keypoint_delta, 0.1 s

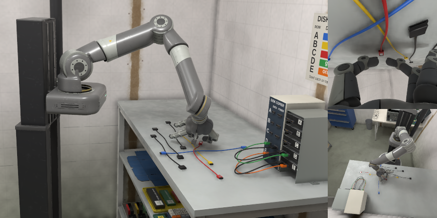R 187 583 1709, 13 72 68, -94 -12 31, 17, tips 0 -21 158, 30 122 159, 0 19 160, -30 121 160. Base. Camera 613, 1 26 97, 100 -5 0

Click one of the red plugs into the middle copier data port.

R503516499499497505490495505t500500500i500503497m500500500r500505496 B500500500
